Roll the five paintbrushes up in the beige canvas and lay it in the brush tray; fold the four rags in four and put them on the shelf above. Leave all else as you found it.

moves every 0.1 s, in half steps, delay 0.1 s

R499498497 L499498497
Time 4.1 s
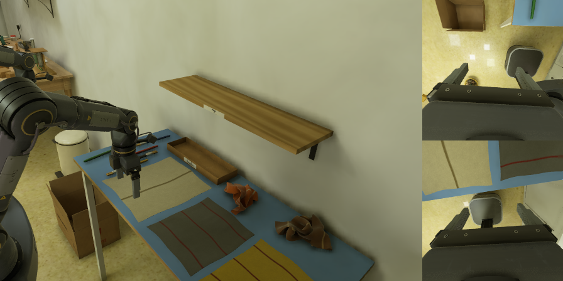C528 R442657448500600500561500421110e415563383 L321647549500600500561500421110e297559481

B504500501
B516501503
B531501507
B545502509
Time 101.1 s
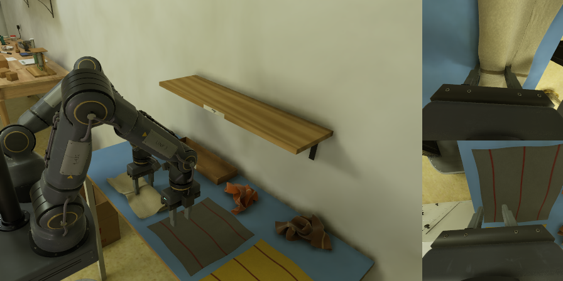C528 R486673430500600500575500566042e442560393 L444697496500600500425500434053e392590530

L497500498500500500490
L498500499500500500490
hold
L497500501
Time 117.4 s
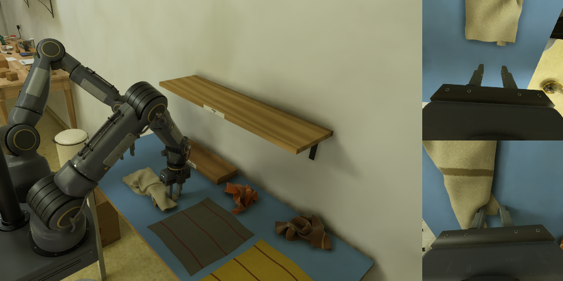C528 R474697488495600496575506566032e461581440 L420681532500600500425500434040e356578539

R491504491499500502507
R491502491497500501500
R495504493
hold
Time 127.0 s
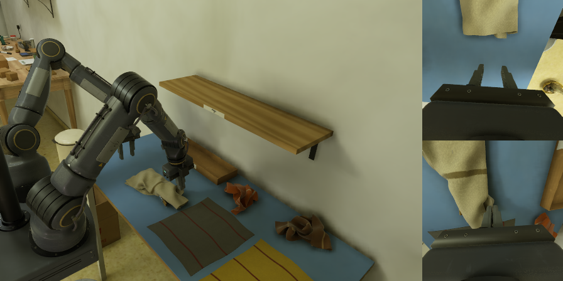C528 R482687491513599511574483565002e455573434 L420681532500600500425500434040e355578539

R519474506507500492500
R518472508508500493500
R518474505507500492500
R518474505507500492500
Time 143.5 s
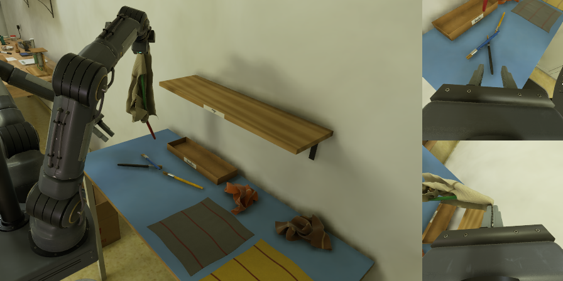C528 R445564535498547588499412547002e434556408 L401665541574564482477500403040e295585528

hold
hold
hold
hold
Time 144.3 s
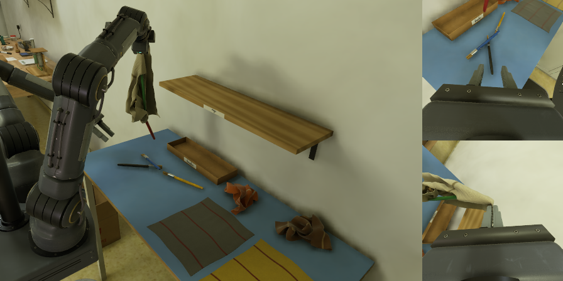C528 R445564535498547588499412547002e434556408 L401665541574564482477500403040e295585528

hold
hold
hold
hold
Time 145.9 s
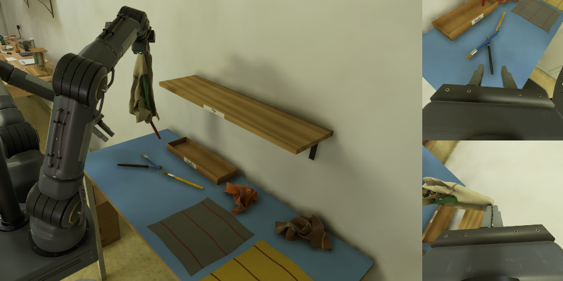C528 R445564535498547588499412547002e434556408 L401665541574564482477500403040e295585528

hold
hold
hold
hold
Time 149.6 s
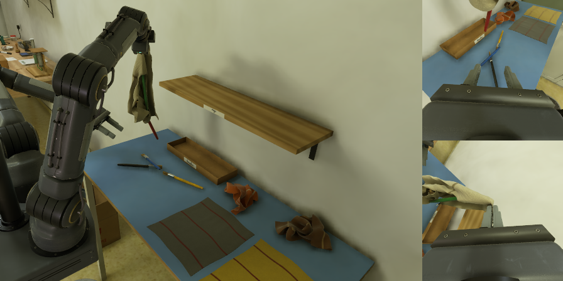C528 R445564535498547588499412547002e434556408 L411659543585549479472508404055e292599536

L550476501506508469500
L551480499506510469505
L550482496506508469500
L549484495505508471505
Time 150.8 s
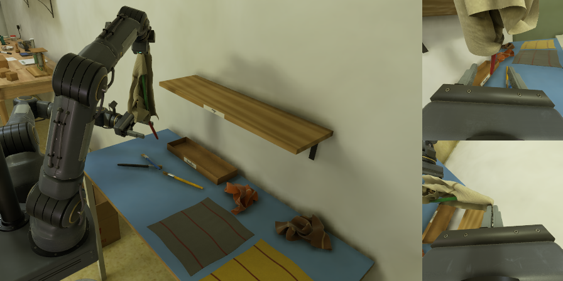C528 R445564535498547588499412547002e434556408 L442652540595508468467530410070e310642558

L534502485
L522500489
L509500491
hold
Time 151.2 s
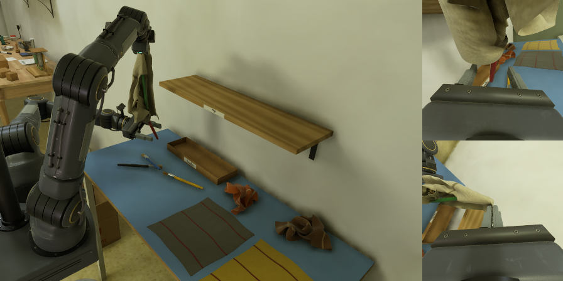C528 R445564535498547588499412547002e434556408 L452653536595508468467530410070e318643561

L499498497
L499498497500500500460
L499498497500500500460
L499498497500500500460
hold
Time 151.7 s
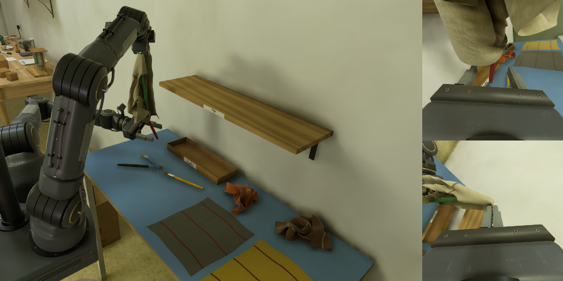C528 R445564535498547588499412547002e434556408 L452653536595508468468530410064e319643561

L501498498500500500460
L501498498500500500460
L499500497500500500470
hold
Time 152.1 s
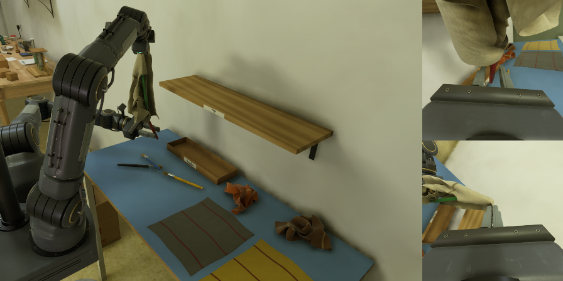C528 R445564535498547588499412547002e434556408 L452653536595508468468529410029e319643561

hold
hold
hold
hold
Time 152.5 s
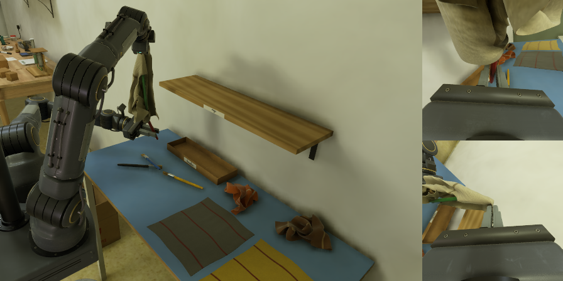C528 R445564535498547588499412547002e434556408 L452654536595508468468529410015e319643561

hold
hold
hold
hold
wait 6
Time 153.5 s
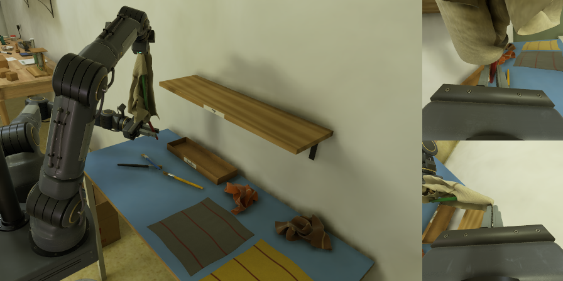C528 R445564535498547588499412547002e434556408 L452654536595508468468529410015e319643561

R499496497
R497494496 L501500498
R497492496 L501502498
R497490496 L499504497
R497490496 L499504497
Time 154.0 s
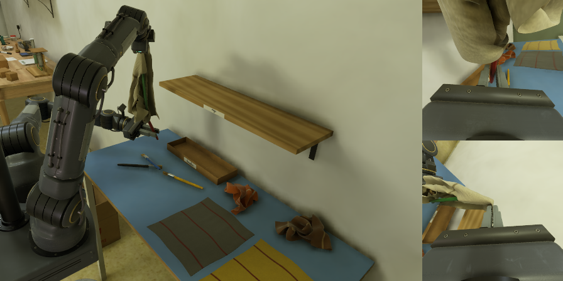C528 R444563535498547588499412547002e434556408 L452654536595508468468529410015e319644561

R496488495 L501506498
R496484495 L501506498
R496482495 L501508498
R496482495 L500510500
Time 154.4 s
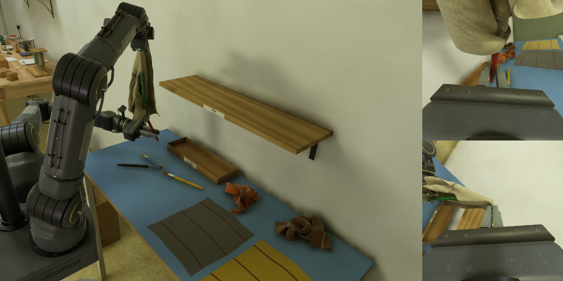C528 R444561535498547588499412547002e433556409 L452655536595508468468529410015e319645561

R493480496 L500510500
R493478496 L500510500
R493478496 L501512498
R496476495 L503514499
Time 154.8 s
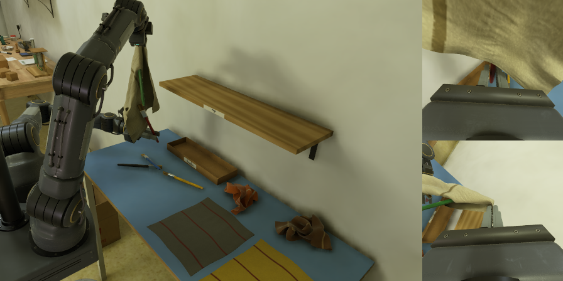C528 R443557535498547588499412547002e433556410 L453658537595508468468529410015e319647561

R494474494 L503514499
R491472495 L501514498
R491472495 L501516498
R493470496 L502516501
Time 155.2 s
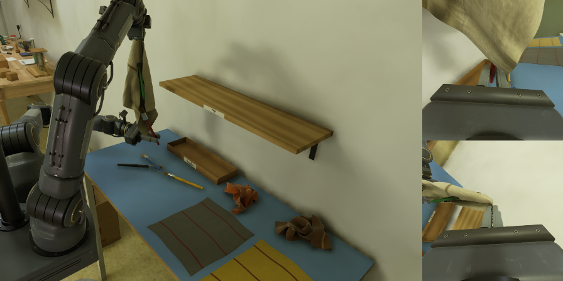C528 R441552534498547588499412547002e432556412 L453661537595508468468530410015e320650561

R493470496 L502516501
R491470495 L503516499
R494478494 L501510498
hold
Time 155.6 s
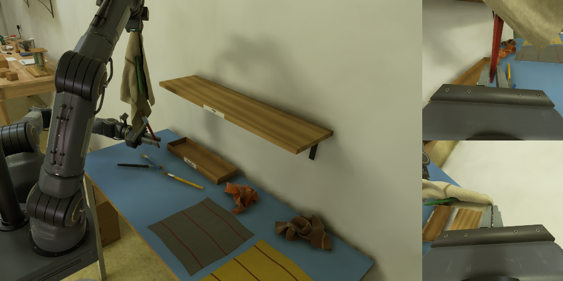C528 R440546534498547588499412547002e432556414 L454665537595508468468529410015e320653560

hold
hold
hold
hold
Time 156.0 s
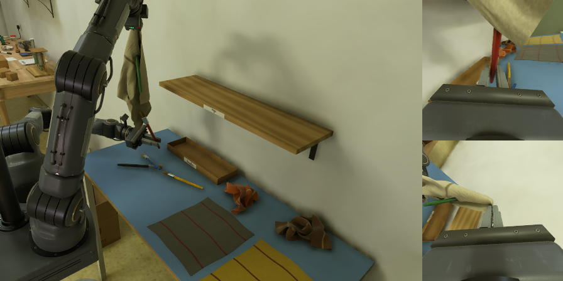C528 R440545534498547588499412547002e431556415 L454665538595508468468529410015e320654560

hold
hold
hold
hold
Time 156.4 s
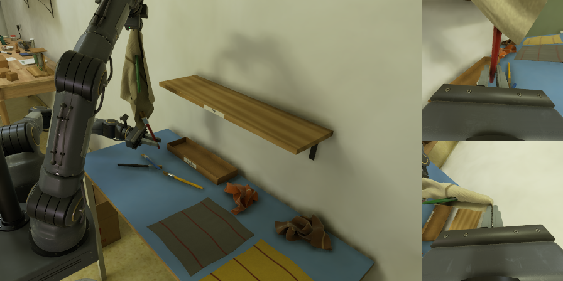C528 R440545534498547588499412547002e432556415 L454665537595508468468529410015e320654560

hold
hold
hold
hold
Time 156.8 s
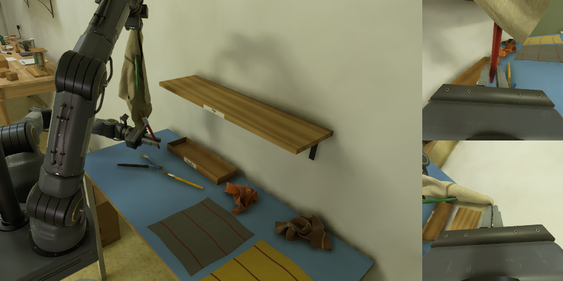C528 R440545534498547588499412547002e432556415 L454665537595508468468529410015e320654560

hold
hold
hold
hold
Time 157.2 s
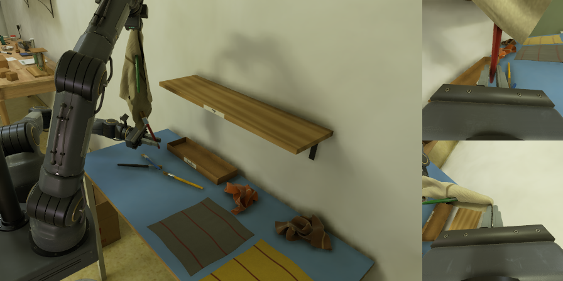C528 R440545534498547588499412547002e431556415 L454665537595508468468529410015e320654560

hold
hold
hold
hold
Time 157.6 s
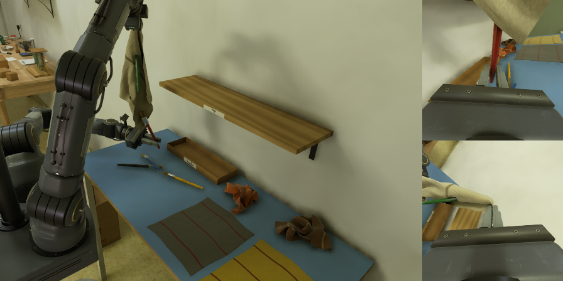C528 R440545534498547588499412547002e432556415 L454665537595508468468529410015e320654560

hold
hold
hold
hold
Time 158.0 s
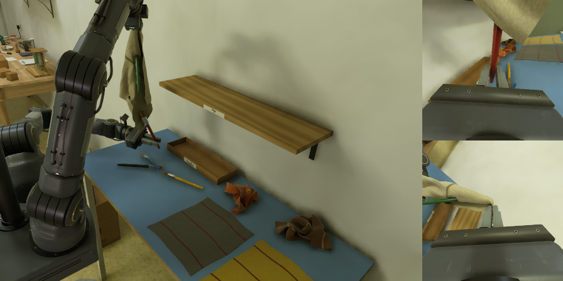C528 R440545534498547588499412547002e432556415 L454665537595508468468529410015e320654560

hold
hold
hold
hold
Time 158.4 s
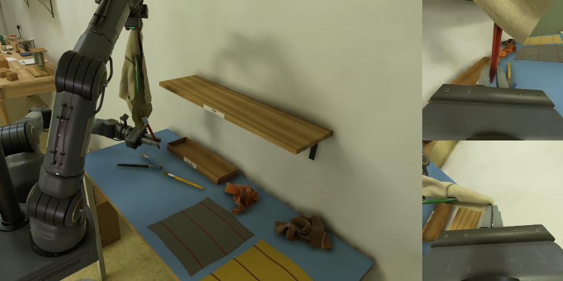C528 R440545534498547588499412547002e432556415 L454665537595508468468529410015e320654560

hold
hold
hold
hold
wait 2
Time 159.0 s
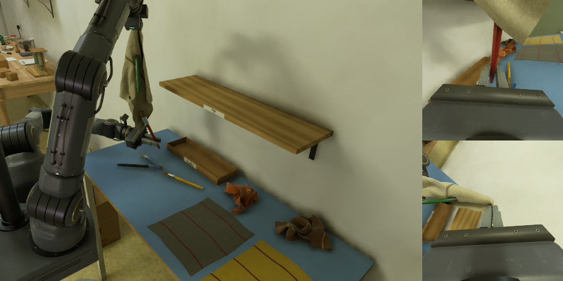C528 R440545534498547588499412547002e432556415 L454665537595508468468529410015e320654560

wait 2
L483502502499496513500
L466506504497492526500
L458506506495492529500
L458506506495492529500
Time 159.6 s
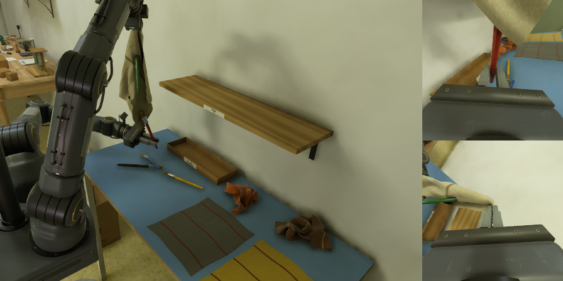C528 R440545534498547588499412547002e432556415 L450666538594516471468526409015e318644561

L458506506497492530500
L456508505497492530500
L459508504495492529500
L458508506494492531500
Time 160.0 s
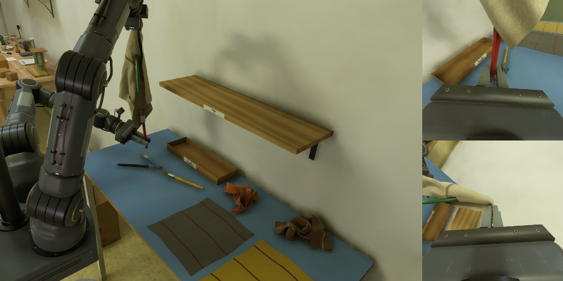C528 R440545534498547588499412547002e432556415 L441668540590535476469516406015e314621558

L456508505497492530500
L455508507497492530500
L453508506496492532500
L452508508496490532500
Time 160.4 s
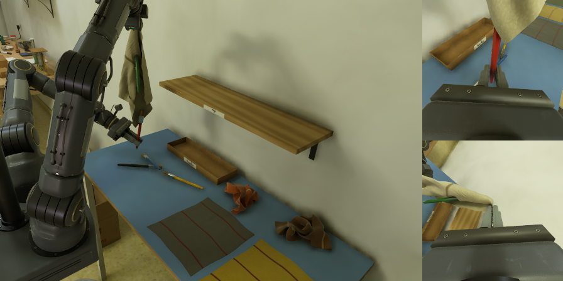C528 R440545534498547588499412547002e432556415 L432670542582554480473506404015e315600551

L452508508497486530500
R500500496 L451508509499484531500
R500502496 L448508510499482531500
R498502495 L445508508499482531500
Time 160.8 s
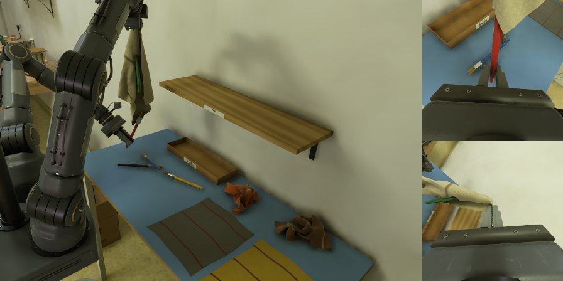C528 R440545534498547588499412547002e432556415 L421672544569571486482498402015e320582541

R498504495 L444508510500482532500
R499504493 L443506512500482532500
R502506492 L443508512500480532500
R502508492 L441508511499480530500
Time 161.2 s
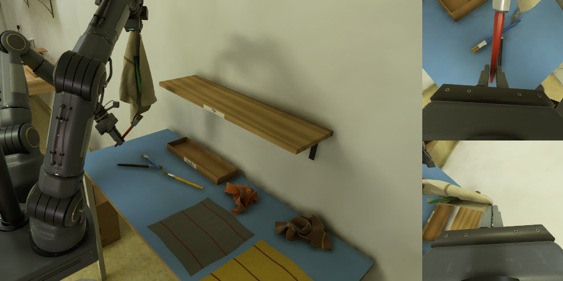C528 R440546534498547588499412547002e432556413 L410674547553585494497495400015e327570529

R501510494 L443508512499480531500
R499508493 L446508511499482531500
R500512491 L447510512500482532500
R501512489 L451510509501482531500
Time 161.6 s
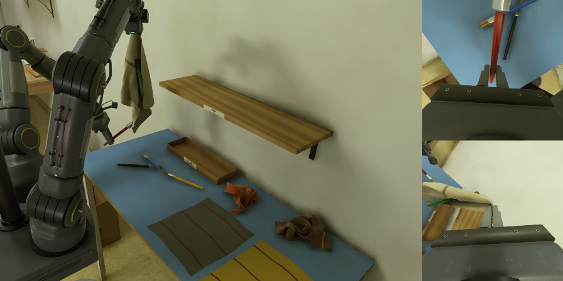C528 R440548533498547588499412547002e432556411 L398676550533594499512495401015e331565522

R501514489 L456510510500480532500
R500514491 L459510511499480531500
R503516490 L462512511493480528500
R501516489 L463514509490478526500
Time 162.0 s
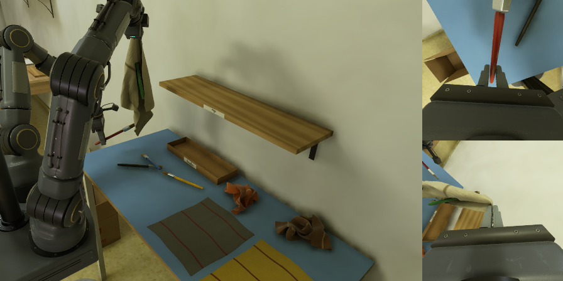C528 R441552531498547588499412547002e432556408 L388678553511599502527499404015e335564522

R501516489 L465516510488478525500
R501518489 L465516510487478523500
R502520488 L466516508487478523500
R502520488 L468516507486476524500
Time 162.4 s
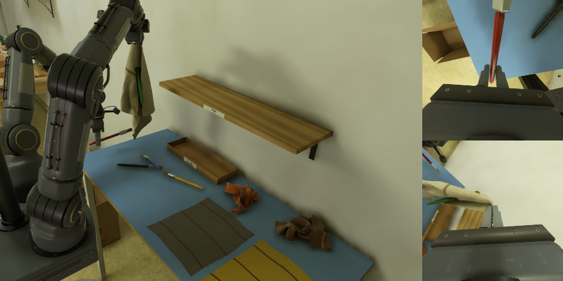C528 R441555530498547588499412547002e432556405 L381681555495600495541498409015e340567528

R502520488 L473518508486476524500
R502522488 L475520507486478524500
R503522486 L482520504488478525500
R503524486 L490520501489478524500
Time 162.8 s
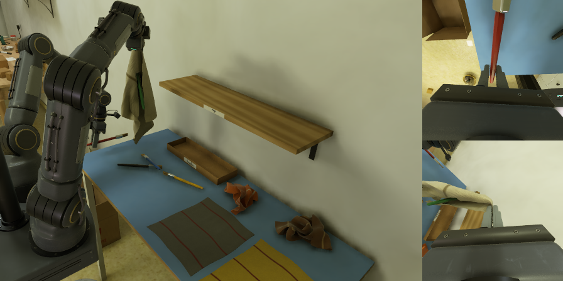C528 R442560528498547588499412547002e432556402 L374686557478596481558498418015e346572535

R503524486 L496520500493486512500
R502526485 L497522498
R502524485 L499522497500500500500
R503524486 L499522497
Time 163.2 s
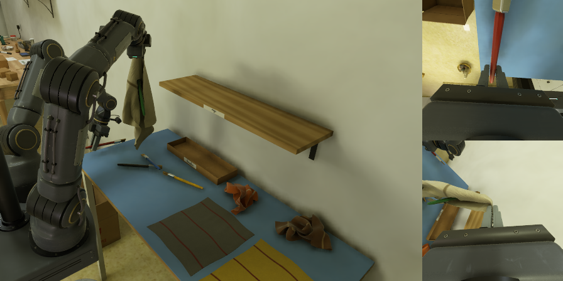C528 R443566525498547588499412547002e432556398 L373691558470591473566500425015e351578540

R503528486 L501524498
R503526486 L499522497
R501514489 L499512497
L498504499
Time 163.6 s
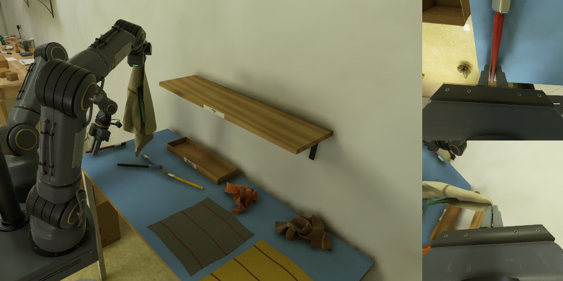C528 R444572523498547588499412547002e432556395 L373696558470591473566500425014e353581542

R499500497
hold
hold
L499498497500500500512
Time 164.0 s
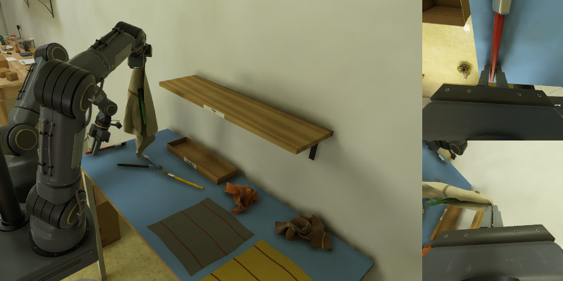C528 R444573523498547588499412547002e431556394 L373696558470591473566500425014e354581542

hold
hold
hold
hold
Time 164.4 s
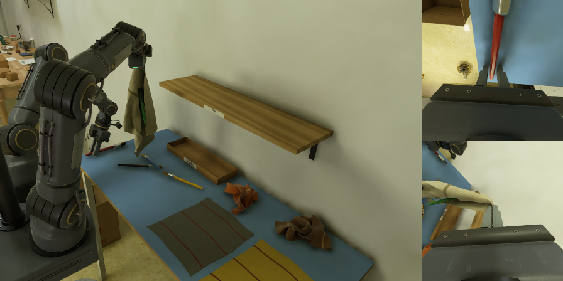C528 R444573523498547588499412547002e431556394 L373696558470591473566500425026e354581542

L501494498
L501488498500500500503
L502476501
L502466501
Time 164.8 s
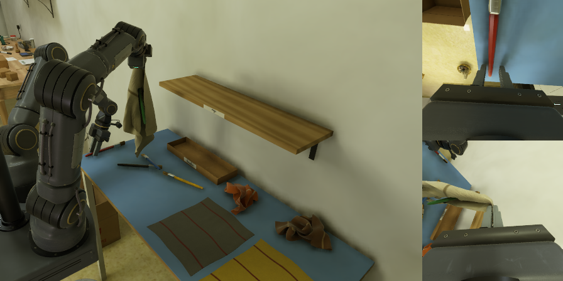C528 R444573523498547588499412547002e431556394 L373695558470591473566500425029e353581542

L502454501
L503450502
L503460502
hold
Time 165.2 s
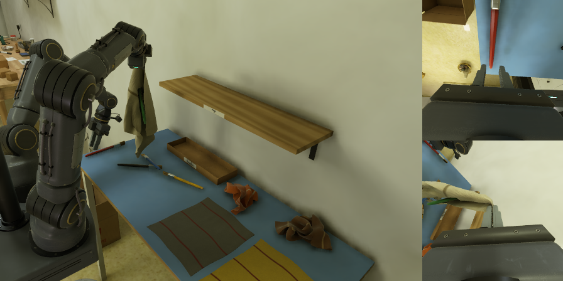C528 R444573523498547588499412547002e431556394 L374688558470591473566500425029e351576538

hold
L499500497
hold
hold
L509476484510498490500
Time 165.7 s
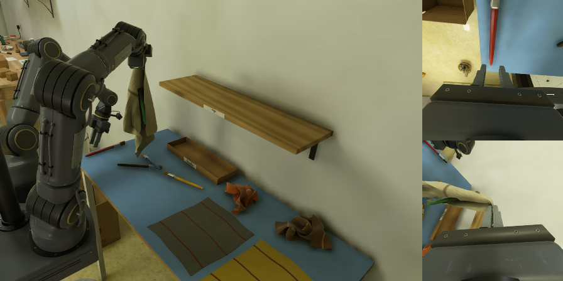C528 R444573523498547588499412547002e431556394 L374685558470591473566500425029e350576538

L518454471520496477500
L522444464525496473500
L524448465525496473500
L526448466525496473500
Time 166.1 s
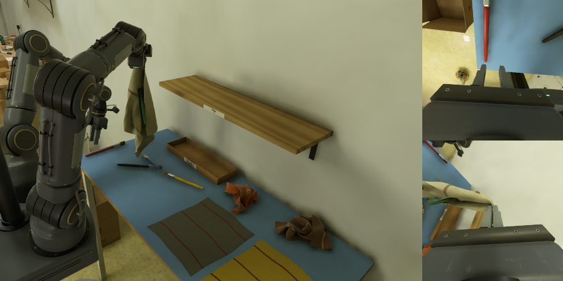C528 R444572523498547588499412547002e431556394 L376679555480596481568500426029e343567528

L526448466522496473500
L527450465522498473500
L527452465522498473500
L528450463523496472500
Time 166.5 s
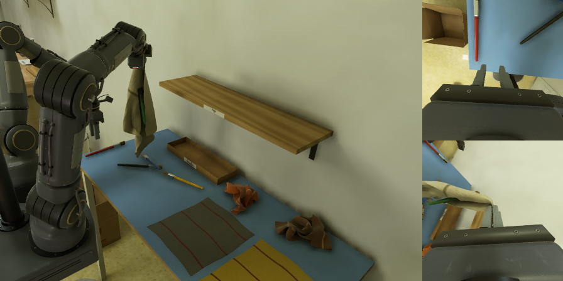C528 R444573523498547588499412547002e432556394 L383667547502600500569499428029e331560512

L527452465522496473500
L529454464522496473500
L529456464522496473500
L528456463525496473500
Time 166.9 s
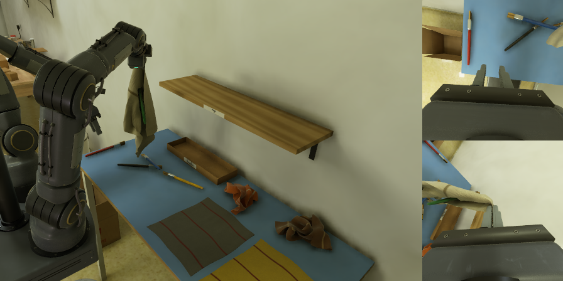C528 R444573523498547588499412547002e432556394 L389657540522596518571497430029e319558497

L530456462525496473500
L531458460522496473500
L533458461522496473500
L537458459516494475500
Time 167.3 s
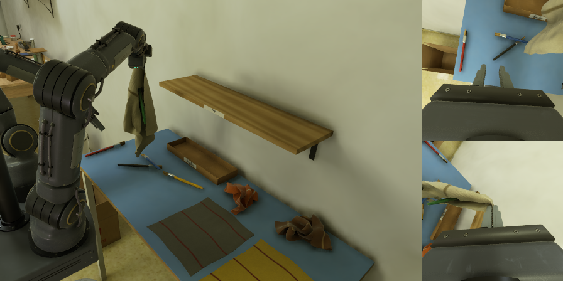C528 R444572522498547588499412547002e432556394 L396648532539585535572495431029e310559486

L540458458512492479500
L550456457508490482500
L555454455506490481500
L559454455506490481500
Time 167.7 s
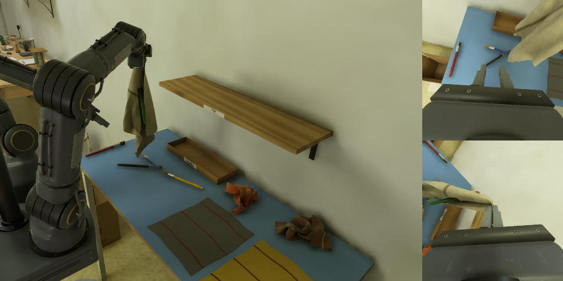C528 R444572522498547588499412547002e432556394 L404639523549574546575490434029e308560481

L562454455508490482500
L563458457508490482500
L562460459508492482500
L561460461507492479500e599510654
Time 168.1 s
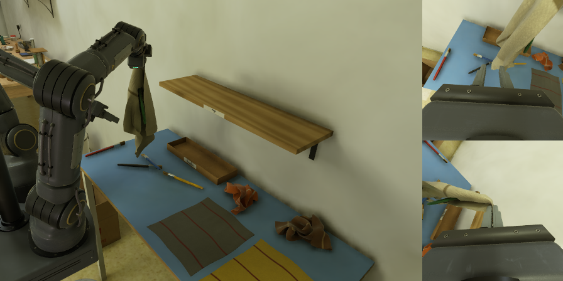C528 R444572522498547588499412547002e432556394 L417630514555564554578484439029e316557489

L556462465507490479500e620522641
L547470469509490480500e620522593
L541474472509490480500
L528482479508490482500
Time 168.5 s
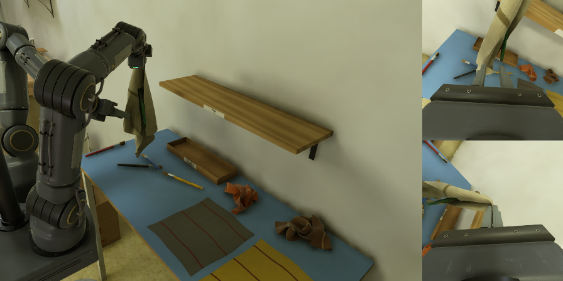C528 R444573523498547588499412547002e432556394 L430622507560553561579476444029e338560516

L515488485510490483500
L507494492
hold
hold
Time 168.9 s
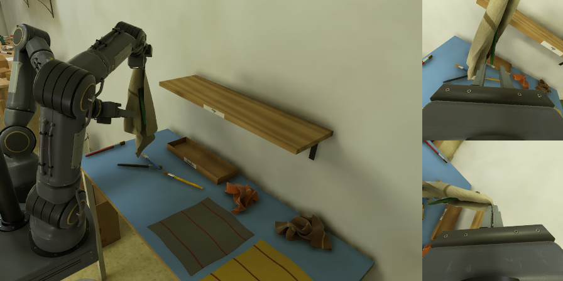C528 R444573522498547588499412547002e431556394 L434619504561542567579470447029e352562518

hold
hold
hold
L496502503
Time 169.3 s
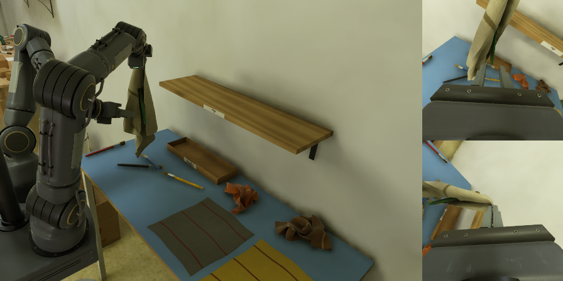C528 R444573522498547588499412547002e432556394 L434619504561542567579470447029e352562518

hold
hold
hold
L515512518
